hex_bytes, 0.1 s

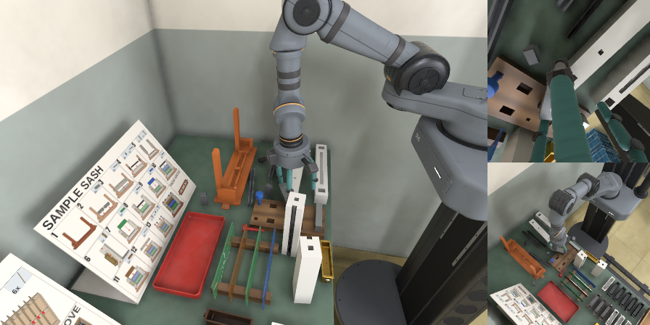R 143 655 639, 13 99 -1, 32 -3 95, 105. Base. Camera 1468, -2 64 77, 100 3 0

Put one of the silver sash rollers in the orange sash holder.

7E68457E58157F88A73FB800800800
